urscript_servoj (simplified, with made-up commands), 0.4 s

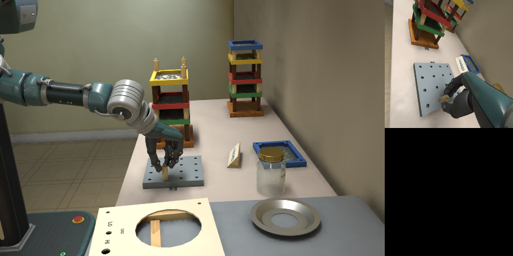R joints 20 47 -16 66 82 -62 -62, 537 -389 60, 0 0 -100, 72 69 0, 18, tips 15 31 125, 24 63 126, 6 64 125, -10 40 66, -22 39 59. Torso joints 671. Base. Camera 604 -1280 469, 1 94 -33, 100 -3 -4
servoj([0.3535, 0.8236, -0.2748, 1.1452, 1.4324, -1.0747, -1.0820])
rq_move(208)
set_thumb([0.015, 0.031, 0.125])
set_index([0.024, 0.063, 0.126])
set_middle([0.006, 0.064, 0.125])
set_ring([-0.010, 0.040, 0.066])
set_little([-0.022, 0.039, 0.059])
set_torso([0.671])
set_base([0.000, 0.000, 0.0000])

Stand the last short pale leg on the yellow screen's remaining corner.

servoj([0.3600, 0.8035, -0.2787, 1.1047, 1.4327, -1.0647, -1.1150])
rq_move(255)
set_thumb([0.015, 0.035, 0.124])
set_index([0.024, 0.057, 0.125])
set_middle([0.006, 0.056, 0.125])
set_little([-0.021, 0.040, 0.059])
set_base([0.000, 0.000, 0.0001])
